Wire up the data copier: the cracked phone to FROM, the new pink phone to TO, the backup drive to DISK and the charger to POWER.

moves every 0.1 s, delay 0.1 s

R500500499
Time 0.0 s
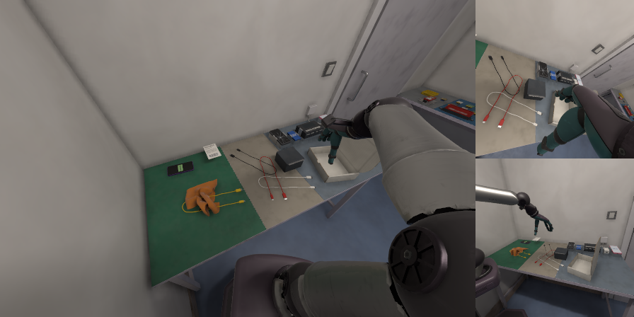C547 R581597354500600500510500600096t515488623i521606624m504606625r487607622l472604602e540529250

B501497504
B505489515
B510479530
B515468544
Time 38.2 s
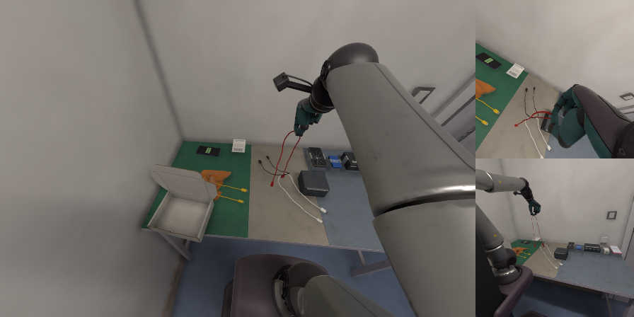C547 R547574348496600497520504598000t517538607i519549608m507545563r490543556l478542551e536531234

hold
hold
hold
hold
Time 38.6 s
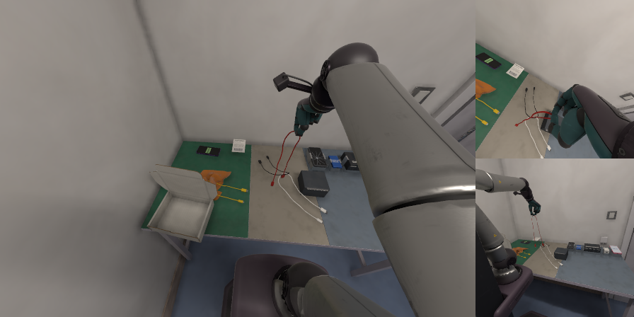C547 R547574348496600497520504598000t517538607i519549608m507545563r490543556l478542551e536531234

hold
hold
R503508505
R505518510
R508530516
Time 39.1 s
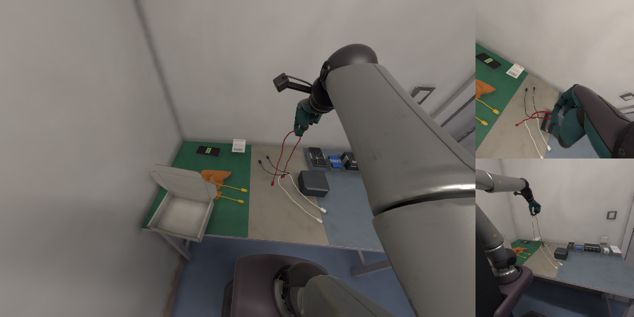C547 R547575349496600497520504598000t517538607i519549608m507545563r490543556l478542551e537531235

R510536519
R511540521
R511541521
R510542521
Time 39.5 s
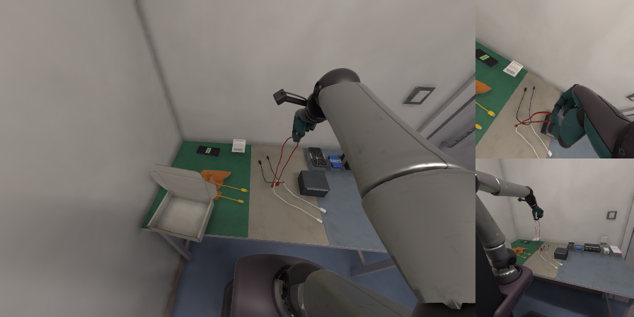C547 R550586355496600497520504598000t517538607i519549608m507545563r490543556l478542551e538530240

R510542521
R509537519
R508531516
R505520510
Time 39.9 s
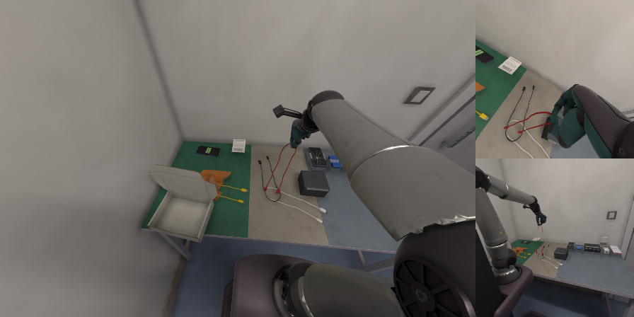C547 R553599362496600497520504598000t517538607i519549608m507545563r490543556l478542551e540529249

R503511505
hold
hold
hold
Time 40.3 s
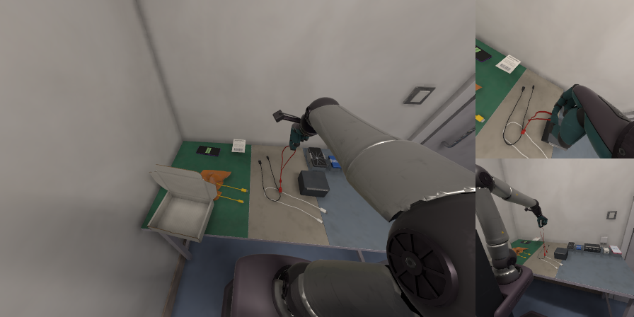C547 R553603364496600497520504598000t517538607i519549608m507545563r490543556l478542551e542528253

hold
hold
hold
hold
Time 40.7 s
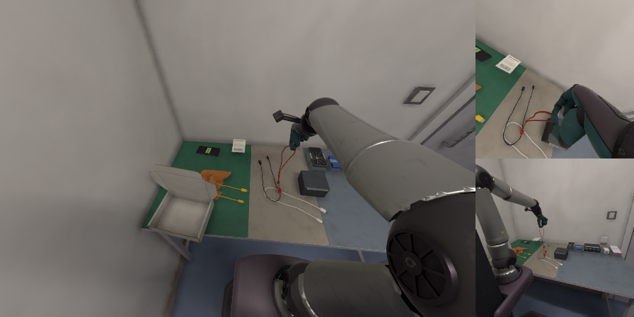C547 R553603364496600497520504598000t517538607i519549608m507545563r490543556l478542551e542528253

hold
hold
hold
hold
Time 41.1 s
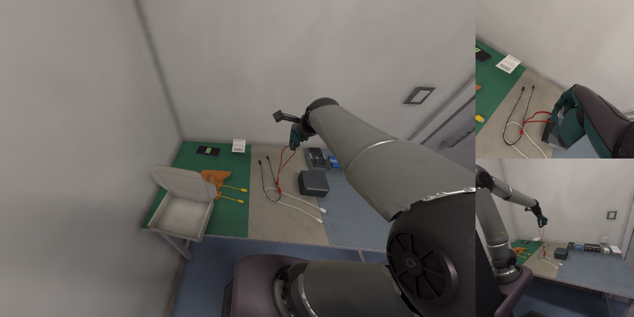C547 R553603364496600497520504598000t517538607i519549608m507545563r490543556l478542551e542528253

hold
hold
hold
hold
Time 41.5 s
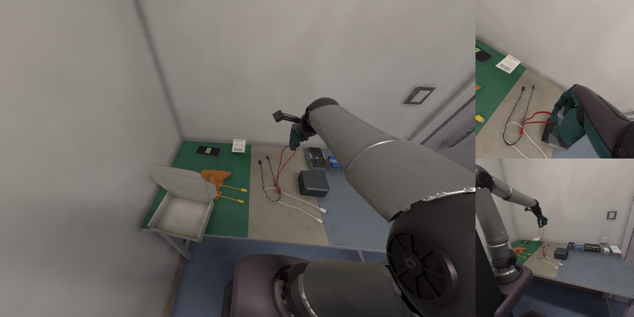C547 R553603364496600497520504598000t517538607i519549608m507545563r490543556l478542551e542528253

hold
R501499499
hold
hold
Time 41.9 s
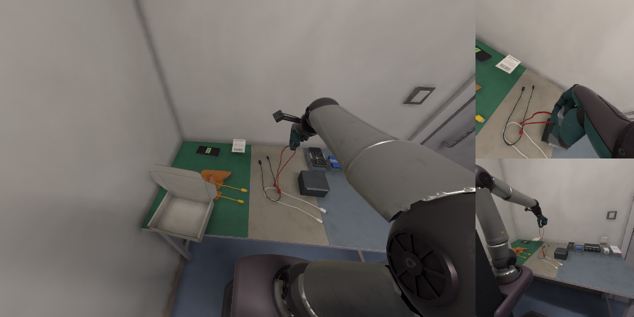C547 R553603364496600497520504598000t517538607i519549608m507545563r490543556l478542551e542528253

hold
hold
hold
hold
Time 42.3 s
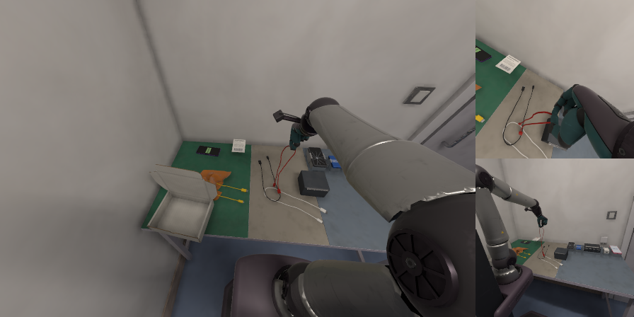C547 R554603364496600497520504598000t517538607i519549608m507545563r490543556l478542551e542528253

hold
hold
hold
hold
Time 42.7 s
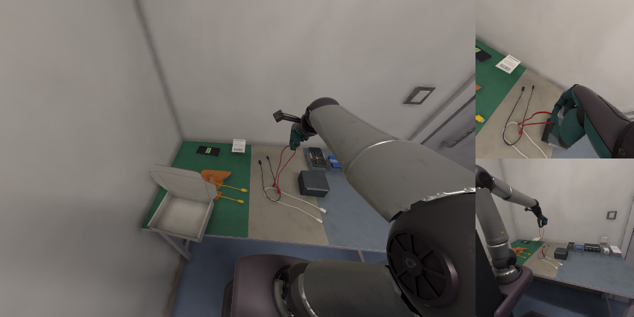C547 R554603364496600497520504598000t517538607i519549608m507545563r490543556l478542551e542528253

hold
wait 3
R503489499
R505478499501498500500
R508463498501497500500
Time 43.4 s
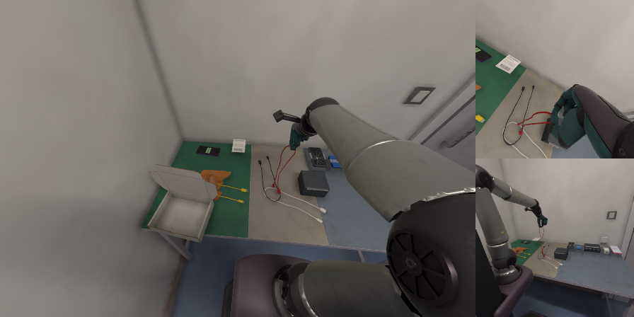C547 R554603364496600497520504598000t517538607i519549608m507545563r490543556l478542551e541528253

R512454498501496500500
R517450498501496500500
R525451500501495500500
R537458501501494500500
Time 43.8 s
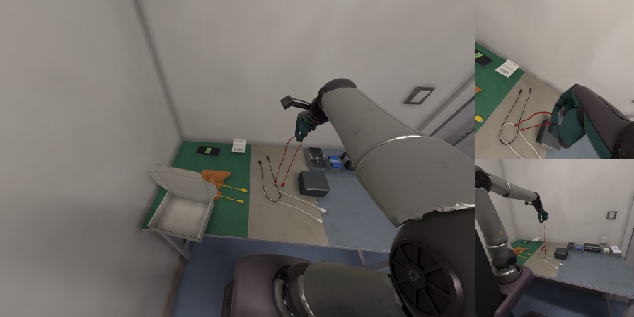C547 R557590364496600498517503599000t517538607i519549608m507545563r490543556l478542551e541529251

R549468502501492500500
R559480503501490500500
R565490504501490500500
R568496504501490500500
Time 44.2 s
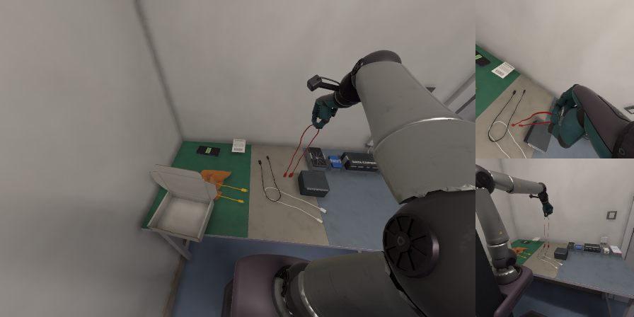C547 R570578364496600499509502600000t517538607i519549608m507545563r490543556l478542551e542528255

R569499505501490500500
R569500504501490500500
R569500504501491500500
R569500504501491500500
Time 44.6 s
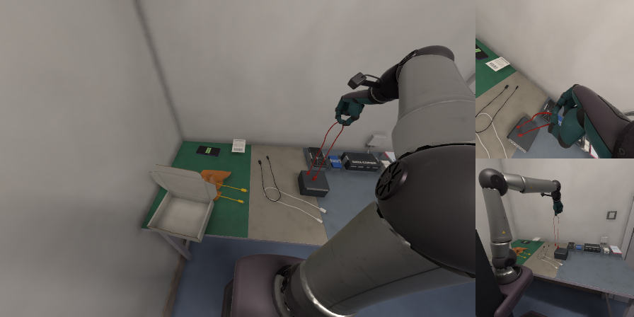C547 R592578366496600499497501600000t517538607i519549608m507545563r490543556l478542551e548529267

R568501504501491500500
R566506504501491500500
R563511504501491500500
R558517504501493500500
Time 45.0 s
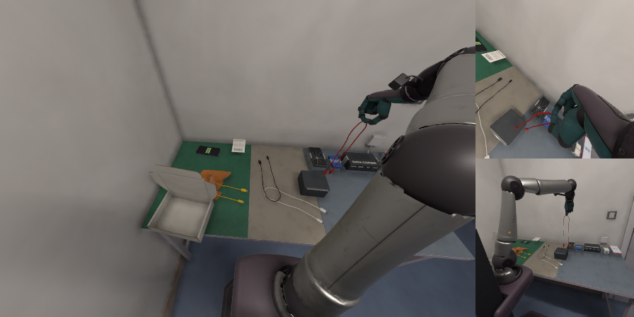C547 R614578368496600499487500599000t517538607i519549608m507545563r490543556l478542551e561534279

R554522504500494499500
R549527504500496500500
R545530504500497500500
R538528503500497500500
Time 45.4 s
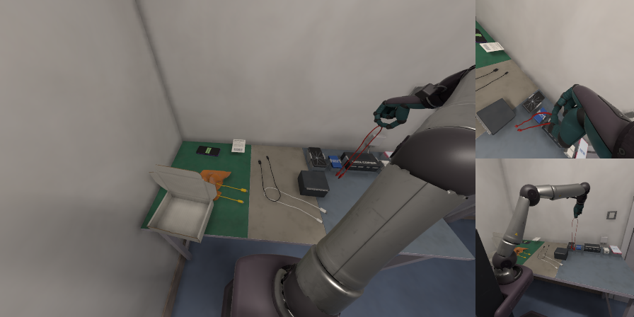C547 R632585370497600499480500598000t517538607i519549608m507545563r490543556l478542551e575542288

R530523502
R519515501
hold
hold
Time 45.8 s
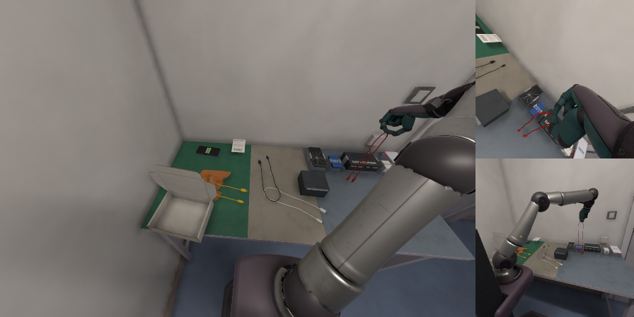C547 R643593371496600499477500597000t517538607i519549608m507545563r490543556l478542551e585550293

hold
hold
hold
hold
